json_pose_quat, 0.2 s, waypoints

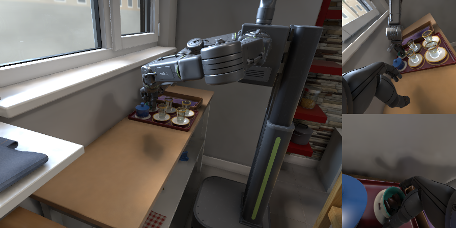R 568 -4 37, 8 -2 -100, 75 -65 8, 81, tips 12 -10 103, 20 89 104, 5 90 105, -8 34 56, -18 33 50. L 432 282 160, 0 -1 -100, -57 82 -1, 44, tips 12 -11 105, 20 -68 105, 6 -67 105, -9 -34 55, -18 -33 50. Base. Camera 92 1026 514, 29 -86 -43, -94 -34 5
{"right": {"position": [0.568, -0.004, 0.037], "rotation": [0.028, 0.908, 0.416, 0.031], "gripper": 0.081, "thumb": [0.012, -0.010, 0.103], "index": [0.020, 0.089, 0.104], "middle": [0.005, 0.090, 0.105], "ring": [-0.008, 0.034, 0.056], "little": [-0.018, 0.033, 0.050]}, "left": {"position": [0.432, 0.282, 0.160], "rotation": [0.000, -0.300, 0.954, -0.004], "gripper": 0.044, "thumb": [0.012, -0.011, 0.105], "index": [0.020, -0.068, 0.105], "middle": [0.006, -0.067, 0.105], "ring": [-0.009, -0.034, 0.055], "little": [-0.018, -0.033, 0.050]}, "base": [0.000, 0.000, 0.000]}

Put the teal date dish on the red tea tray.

{"right": {"position": [0.567, -0.004, 0.052], "rotation": [0.028, 0.908, 0.417, 0.030], "thumb": [0.013, -0.011, 0.103], "ring": [-0.009, 0.034, 0.055], "little": [-0.017, 0.033, 0.050]}, "left": {"thumb": [0.012, -0.012, 0.105], "index": [0.020, -0.067, 0.105]}}
